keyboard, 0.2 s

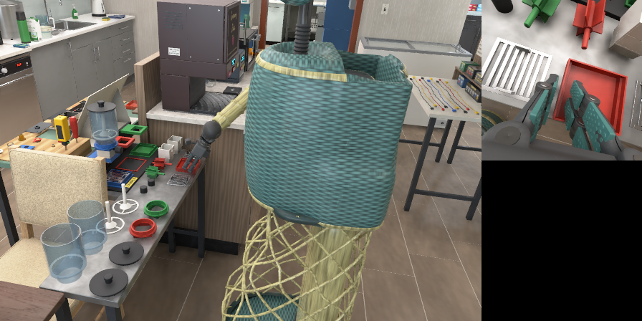R -212 915 1667, -48 87 6, 13 0 99, 22. Base. Camera 952, 2 46 89, 100 -4 0

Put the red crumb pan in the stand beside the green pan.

> f1 w1 x9
